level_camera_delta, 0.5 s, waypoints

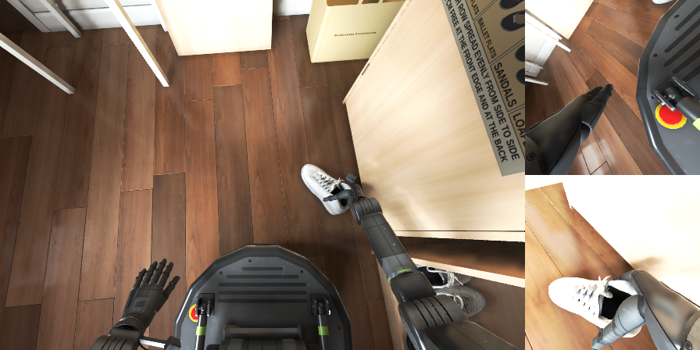R 288 872 140, -47 87 12, 79 36 49, 96, tips 16 -14 122, 21 104 125, 4 106 126, -12 106 122, -28 102 104. L -285 702 -198, -12 94 -33, -1 -34 -94, 30, tips 55 -104 75, 27 -144 97, 5 -154 102, -18 -145 97, -40 -123 85. Base. Head 0 46. Camera 871, 0 97 23, 100 0 0

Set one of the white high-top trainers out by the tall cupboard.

R509465498500500500499t497504501i500503499m500500500r500500500l499503498 L500500500500500500501t500500500i500500500m499501500r500499500 B500500500
